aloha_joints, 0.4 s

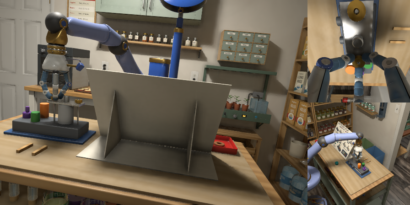R joints -2 40 -6 51 3 89 6, 628 -10 156, 0 -1 -100, 99 -16 0, 20, tips 0 -17 146, 15 7 146, -17 10 147. Torso joints 500. Base. Camera 1145 657 313, -87 -45 -18, -47 88 11
[-0.032, 0.699, -0.103, 0.885, 0.059, 1.561, 0.110, 0.14, 0.000, -0.017, 0.146, 0.015, 0.007, 0.146, -0.017, 0.010, 0.147, 0.500, 0.000, 0.000, 0.000]

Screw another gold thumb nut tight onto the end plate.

[-0.102, 0.711, -0.268, 0.879, 0.168, 1.570, 0.987, 0.04, 0.000, -0.011, 0.143, 0.002, 0.007, 0.141, -0.005, 0.000, 0.140, 0.500, 0.000, 0.000, -0.001]
